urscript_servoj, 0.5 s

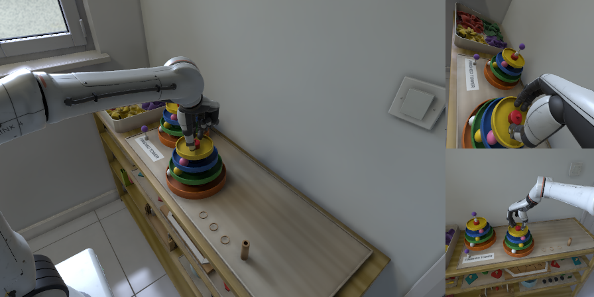R joints -10 -3 104 10 58 -62, 569 180 173, 2 -1 -100, 72 70 0, 42, tips 21 35 176, 33 98 178, 9 99 178, -14 57 94, -30 56 85. Torso joints 348. Base. Camera 215 -412 663, 49 62 -61, 79 -61 2
servoj([-0.1725, -0.0540, 1.8161, 0.1801, 1.0085, -1.0818])
rq_move(176)
set_thumb([0.021, 0.035, 0.176])
set_index([0.033, 0.098, 0.178])
set_middle([0.009, 0.099, 0.178])
set_ring([-0.014, 0.057, 0.094])
set_little([-0.030, 0.056, 0.085])
set_torso([0.348])
set_base([0.000, 0.000, 0.0000])

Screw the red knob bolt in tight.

servoj([-0.0845, 0.1840, 1.5475, 0.1898, 1.5794, -1.9984])
rq_move(175)
set_thumb([0.021, 0.034, 0.176])
set_ring([-0.014, 0.057, 0.093])
set_little([-0.030, 0.056, 0.084])
set_base([0.000, 0.000, 0.0001])
